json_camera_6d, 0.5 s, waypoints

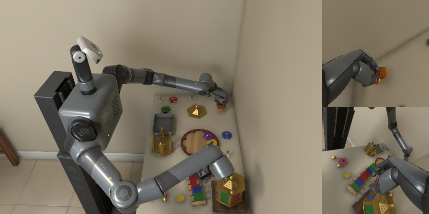R 184 300 1212, 7 74 67, -31 -62 72, 21, tips 17 28 124, 25 66 125, 6 65 124, -13 40 66. L 381 -16 1794, 6 73 68, -100 9 0, 5, tips 17 -38 122, 25 -60 124, 6 -58 124, -13 -42 57. Base. Camera 2050, -6 -74 -67
{"right": {"position": [0.184, 0.300, 1.212], "rotation": [-0.950, 0.253, -0.185, -0.306, -0.625, 0.718], "gripper": 0.021, "thumb": [0.017, 0.028, 0.124], "index": [0.025, 0.066, 0.125], "middle": [0.006, 0.065, 0.124], "ring": [-0.013, 0.040, 0.066]}, "left": {"position": [0.381, -0.016, 1.794], "rotation": [0.064, 0.680, -0.730, -0.996, 0.090, -0.004], "gripper": 0.005, "thumb": [0.017, -0.038, 0.122], "index": [0.025, -0.060, 0.124], "middle": [0.006, -0.058, 0.124], "ring": [-0.013, -0.042, 0.057]}, "base": [0.000, 0.000, 0.000]}

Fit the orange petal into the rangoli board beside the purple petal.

{"right": {"position": [0.183, 0.300, 1.212], "rotation": [-0.950, 0.254, -0.184, -0.306, -0.624, 0.719], "gripper": 0.021, "thumb": [0.017, 0.027, 0.124], "index": [0.025, 0.067, 0.124], "middle": [0.006, 0.065, 0.124], "ring": [-0.013, 0.040, 0.067]}, "left": {"position": [0.296, 0.046, 1.701], "rotation": [0.124, 0.698, -0.705, -0.992, 0.110, -0.065], "gripper": 0.000, "thumb": [0.020, -0.059, 0.113], "index": [0.024, -0.047, 0.120], "middle": [0.006, -0.048, 0.119], "ring": [-0.013, -0.043, 0.057]}, "base": [0.000, 0.000, 0.001]}
